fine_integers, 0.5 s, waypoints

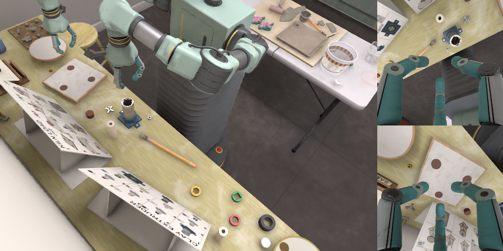R 442 -431 176, 1 0 -100, -16 99 0, 45, tips 0 -31 147, 26 15 147, -26 15 147. L 451 1 326, 0 0 -100, 0 -100 0, 45, tips 0 30 146, 26 -15 146, -26 -15 146. Base. Camera 807 523 989, -46 -32 -83, -68 73 10
44185,-43132,17615,-2445,31270,-27,4471,0,-3064,14696,2600,1528,14712,-2607,1537,14702,45067,55,32571,31410,55,-32,4489,0,3045,14646,2630,-1528,14628,-2636,-1527,14630,0,0,0

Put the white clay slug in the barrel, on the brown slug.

44278,-43303,17500,-2443,31278,-23,4476,0,-3071,14695,2605,1538,14707,-2612,1547,14696,45041,2839,31511,31439,101,-58,4536,0,3019,14667,2600,-1502,14621,-2600,-1502,14621,-17,35,2
